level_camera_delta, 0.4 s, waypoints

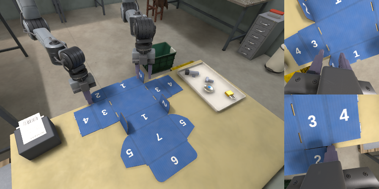R -219 544 416, 14 96 -24, -85 0 -52, 0. L 27 467 516, 5 98 -18, -100 6 6, 44. Base. Camera 555, 3 76 65, 100 -4 0

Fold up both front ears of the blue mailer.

R500500500 L512498458513569496529 B500500500
